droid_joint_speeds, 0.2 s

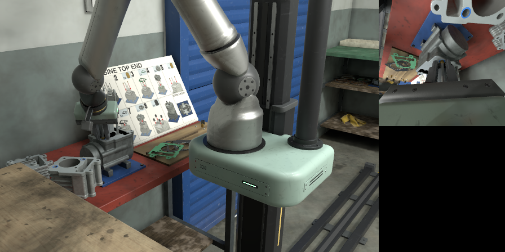R joints 26 26 -24 133 -43 30 -52, 210 -345 874, -36 -35 -87, 69 -72 0, 17. Torso joints 501. Base. Camera 806 510 1273, -71 -62 -35, -65 76 -1

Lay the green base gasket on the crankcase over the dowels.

[-0.04, -0.08, 0.03, 0.00, 0.04, 0.09, -0.01, 0.79, 0.000, 0.000, 0.000, 0.00]
